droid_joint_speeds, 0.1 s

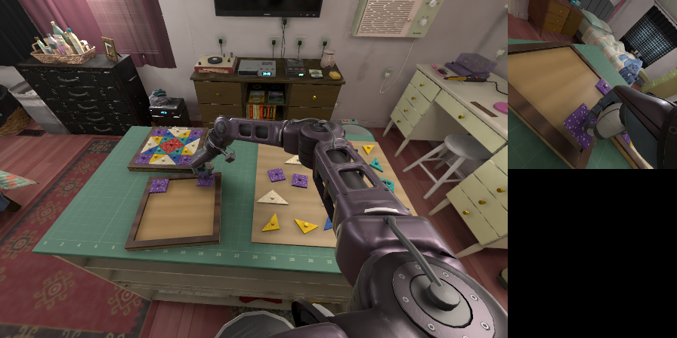R joints 76 34 -90 67 111 -52 -52, 573 -91 912, 0 0 -100, 29 96 0, 2, tips 13 29 105, 14 50 106, 5 37 58, -8 34 51, -18 34 46. Torso joints 701. Base. Head -28 48. Camera 116 -34 1422, 59 -32 -74, -47 -88 0

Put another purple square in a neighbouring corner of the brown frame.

[-0.09, -0.11, 0.09, -0.25, 0.11, -0.19, -0.43, 1.00, 0.000, 0.000, 0.000, 0.000, 0.000, 0.000, 0.000, 0.000, 0.000, 0.000, 0.000, 0.000, 0.000, 0.000, 0.000, 0.000, 0.000, 0.000, 0.00, 0.00, 0.00]
